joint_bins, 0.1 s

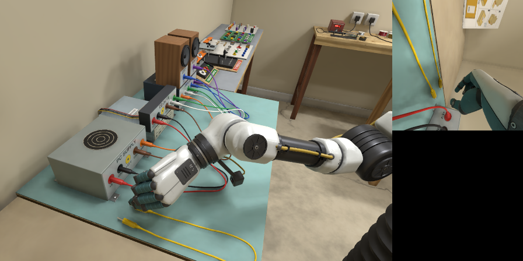R joints 35 2 75 24 -45 -89, 716 -225 68, 76 -34 -56, 45 89 7, 8, tips 16 30 125, 16 64 126, 7 43 74, -10 40 66, -21 38 59. Torso joints 338. Base. Camera 694 102 464, -21 -78 -59, -97 22 6

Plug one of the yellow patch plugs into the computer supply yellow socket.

127 127 123 128 136 127 22 128 128 128 128 128 128 128 128 128 128 128 128 128 128 128 128 128 128 128
